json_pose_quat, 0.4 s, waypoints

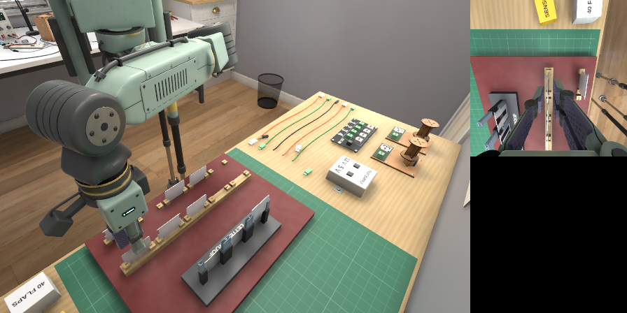R 777 -106 92, 0 0 -100, -94 -34 0, 16. Base. Camera 1049 -68 487, -65 37 -66, 46 89 4
{"arm": {"position": [0.777, -0.106, 0.092], "rotation": [0.001, -0.818, 0.575, 0.000], "gripper": 0.016}, "base": [0.000, 0.000, 0.000]}

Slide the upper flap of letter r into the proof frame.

{"arm": {"position": [0.777, -0.106, 0.079]}}
